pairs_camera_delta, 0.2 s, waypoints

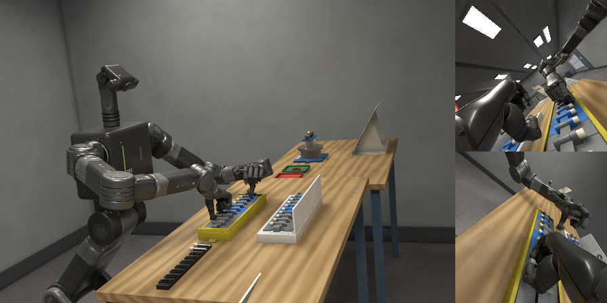R -33 233 1804, 15 95 29, 39 -32 86, 4, tips 18 32 107, 18 58 108, 7 44 67, -10 42 60, -22 41 55. L 73 137 1873, -16 72 -67, 24 69 68, 22, tips 17 -22 107, 17 -73 108, 7 -44 74, -10 -40 66, -21 -39 59. Base. Camera 580, -11 -98 -18

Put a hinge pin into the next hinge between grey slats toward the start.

R: position x=-12 y=+1 z=-2 rotation rx=-3.1 ry=-2.6 rz=-0.2 grip=+6 thumb thumb_x=+0 thumb_y=-3 thumb_z=+0 index index_x=-1 index_y=+6 index_z=-1 middle middle_x=+0 middle_y=+0 middle_z=+2 ring ring_x=+0 ring_y=+0 ring_z=+1 little little_x=+0 little_y=-1 little_z=+2 | L: position x=+0 y=+0 z=+0 rotation rx=+0.1 ry=+0.0 rz=+0.0 grip=-1 thumb thumb_x=+0 thumb_y=+0 thumb_z=+0 index index_x=+0 index_y=+0 index_z=+0 middle middle_x=+0 middle_y=+1 middle_z=-1 ring ring_x=+0 ring_y=+0 ring_z=+0 little little_x=+1 little_y=+0 little_z=-1 | base forward=+0 left=+0 turn_left=+0.0
